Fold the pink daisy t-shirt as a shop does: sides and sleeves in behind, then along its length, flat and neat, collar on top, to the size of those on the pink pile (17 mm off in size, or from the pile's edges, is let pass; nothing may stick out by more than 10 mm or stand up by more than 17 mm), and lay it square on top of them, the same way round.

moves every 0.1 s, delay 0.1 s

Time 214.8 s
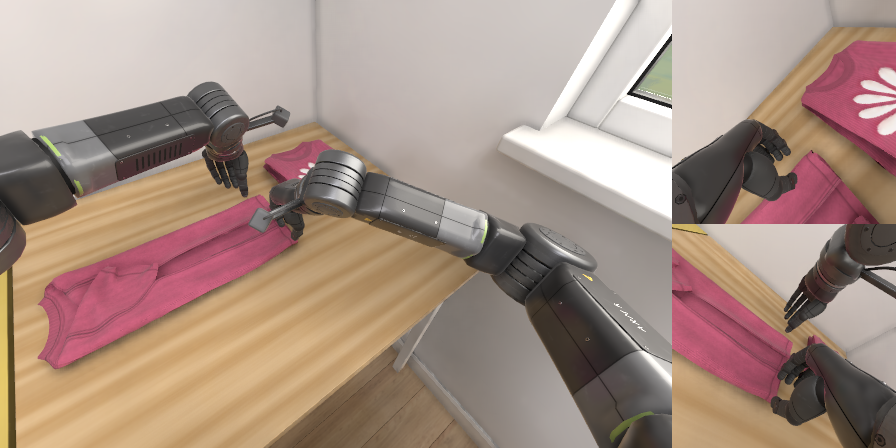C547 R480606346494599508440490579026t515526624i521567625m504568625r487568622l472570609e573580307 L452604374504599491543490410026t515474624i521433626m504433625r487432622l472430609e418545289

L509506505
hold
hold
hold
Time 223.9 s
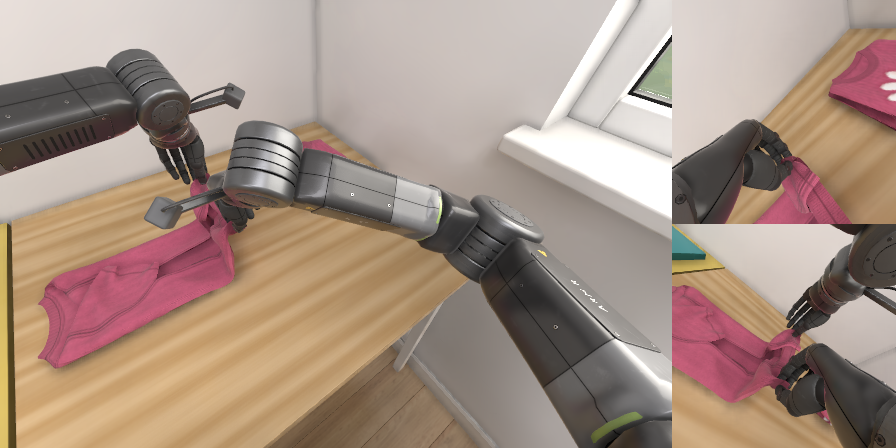C547 R461588331494600508439490579001t516543622i520559624m504560624r487556622l472558609e552571312 L436588362504600492543492410000t516456622i521441625m504444624r488446622l472444609e399535277

R485479487r500499500l501499500e485477503 L484479487
R484480486 L484479486
R484481486500499500500 L484480486
R483481485 L484481486
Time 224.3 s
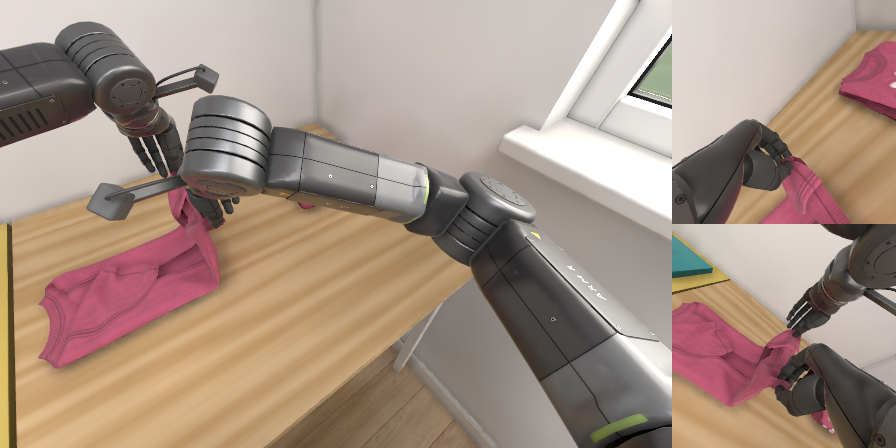C547 R455581327494600508439490578001t516543622i521559625m504560624r487556622l472558609e546563313 L431582358504600492542492410000t516456622i521441625m504444624r488446622l472444609e394532272

R483481486500499501500 L483481486
R483481485500498501500 L482480485
R483482485500498500500 L483482485
R483484485500498500500e482483497 L483485485
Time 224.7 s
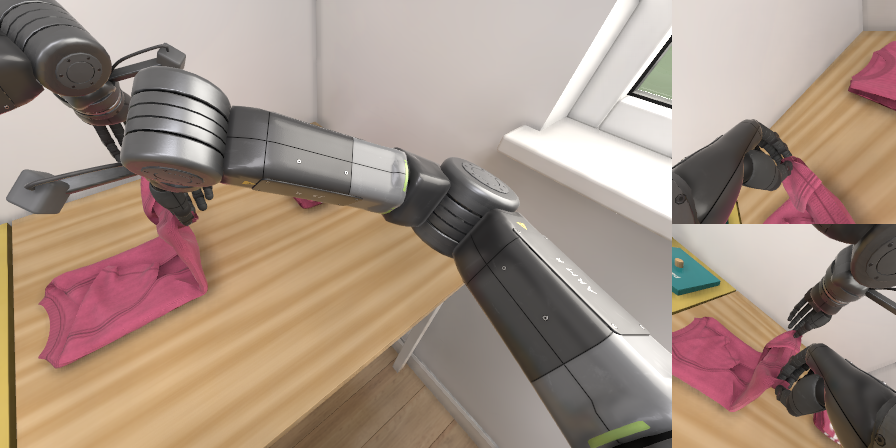C547 R447574321494600508437490577001t516543622i521559625m504560624r487555622l473557609e539557312 L423574352504600492543491410000t516456622i521441625m504444624r488446622l472444609e389530266

R483489486e486480497 L483489486e489496486
R484494487500498500500e489478497 L484494487
R485498487e490479497 L485497488
R486502488e492481497 L486502487
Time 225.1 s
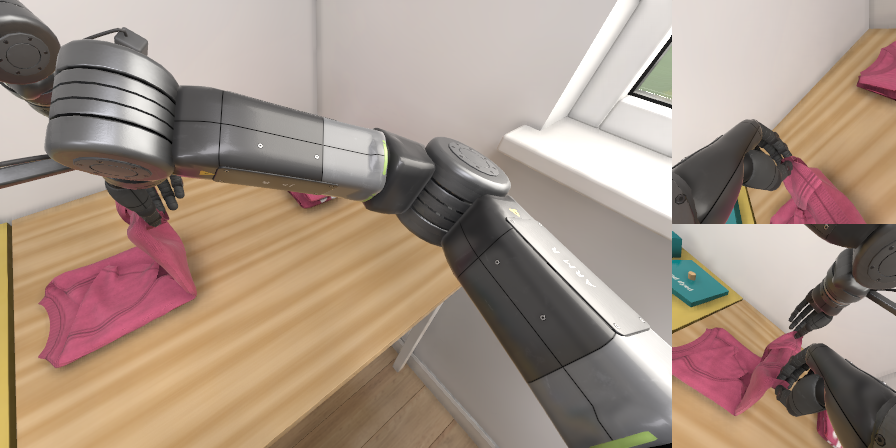C547 R440569316494600507435490576001t516543622i521559625m504559624r487555622l473557609e533550311 L416569347504600492542491410000t516456622i521441625m504444624r488446622l472444609e384528260

R487505488500499501500e491482496 L486505488
R487506488e492484496 L488506489
R489508489e493486496 L488509489
R489510490500499500500e493488496 L489511490
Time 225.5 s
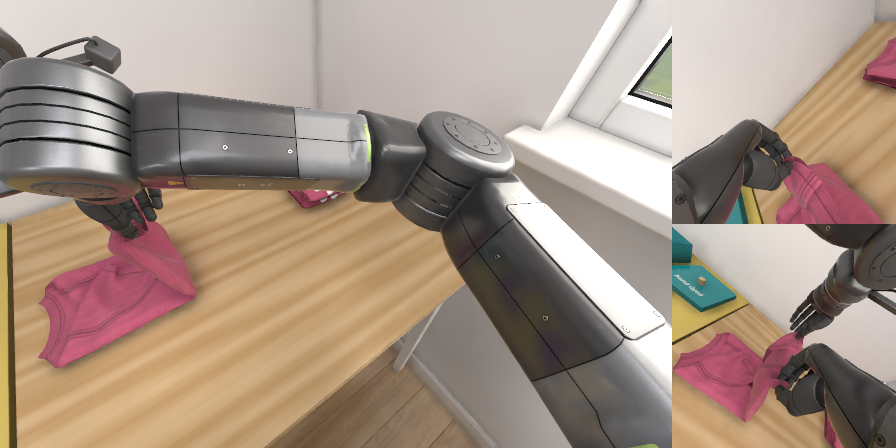C547 R435571312494600507434490575001t516543622i521559625m504559624r487555622l473557609e530542310 L410571342504600492542491410000t516456622i521441625m504444624r488446622l472444609e380530255

R490511491e492486495 L489511491
R491512491500499500500e493486495 L491512491
R492511492e494487495 L492511492
R493510493500499500500e493494496 L493510493
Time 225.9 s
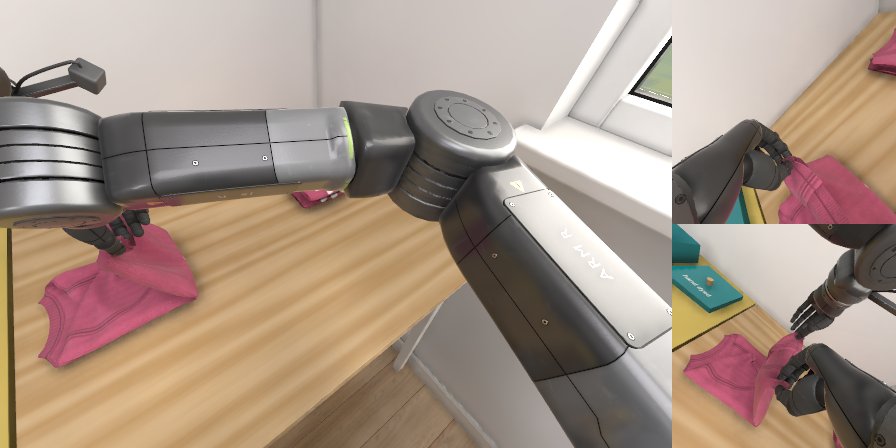C547 R430576308494600507434490574001t516543622i521559625m504559624r487555622l473557609e527537308 L406576339504600492542491410000t516456622i521441625m504444624r488446622l472444609e377533251

R496507495 L496506495
hold
hold
hold
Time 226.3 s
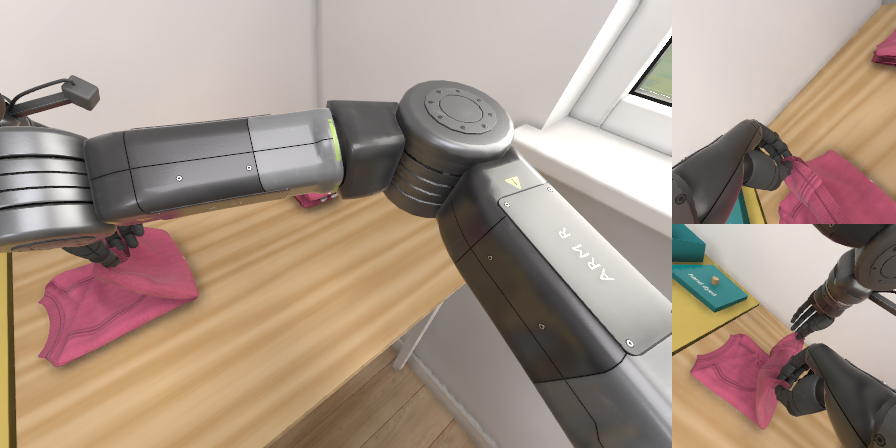C547 R428579307494600507433491574001t516543622i521559625m504559624r487555622l473557609e525535307 L404579337504600492542491410000t516456622i521441625m504444624r488446622l472444609e375534249

hold
hold
L502499500
R502498499 L503499500
hold
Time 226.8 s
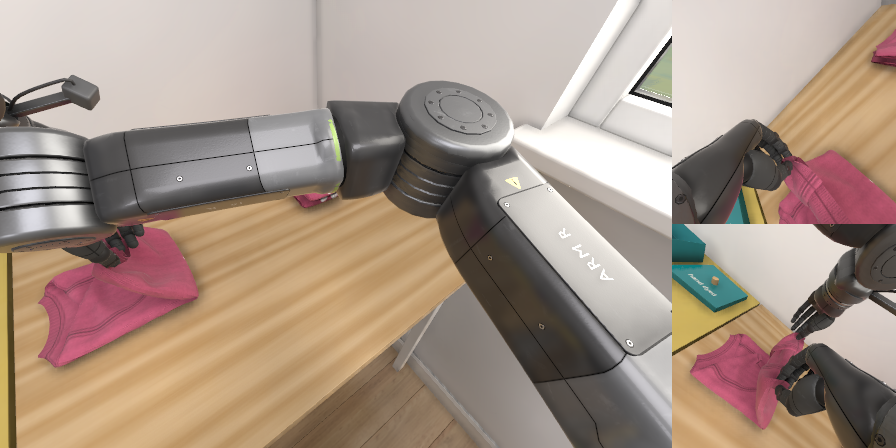C547 R428579307494600507433491574001t516543622i521559625m504559624r487555622l473557609e525535307 L404579337504600492542491410000t516456622i521441625m504444624r488446622l472444609e375534249

L502498499
hold
hold
R499502498 L498501497501499498500
R496504496500499501500 L494503495502499495500
